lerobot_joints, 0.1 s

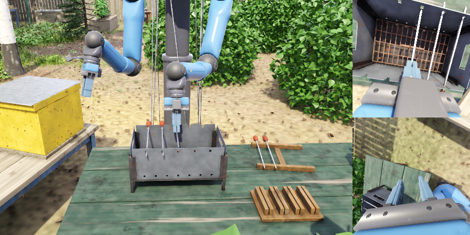R joints 25 2 127 0 -106 -140, 449 -388 278, 35 -16 -92, -86 -45 -25, 40. L joints -29 22 82 -10 -87 30, 582 -16 180, 34 1 -94, 4 -100 0, 3. Torso joints 769. Base. Camera 1644 -37 687, -92 2 -40, 2 100 1
{"right_j1.pos": 25.0, "right_j2.pos": 2.1, "right_j3.pos": 127.1, "right_j4.pos": 0.0, "right_j5.pos": -106.2, "right_j6.pos": -140.1, "right_grip.pos": 43, "left_j1.pos": -28.7, "left_j2.pos": 21.9, "left_j3.pos": 82.0, "left_j4.pos": -9.9, "left_j5.pos": -86.8, "left_j6.pos": 30.2, "left_grip.pos": 3, "t1.pos": 768.7, "forward.pos": 0.0, "left.pos": 0.0, "turn_left.pos": 0.0}

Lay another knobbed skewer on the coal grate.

{"right_j1.pos": 25.0, "right_j2.pos": 2.1, "right_j3.pos": 127.0, "right_j4.pos": 0.0, "right_j5.pos": -106.2, "right_j6.pos": -140.2, "right_grip.pos": 43, "left_j1.pos": -28.4, "left_j2.pos": 22.7, "left_j3.pos": 79.4, "left_j4.pos": -9.9, "left_j5.pos": -84.9, "left_j6.pos": 30.2, "left_grip.pos": 0, "t1.pos": 768.8, "forward.pos": -0.1, "left.pos": 0.1, "turn_left.pos": 0.0}
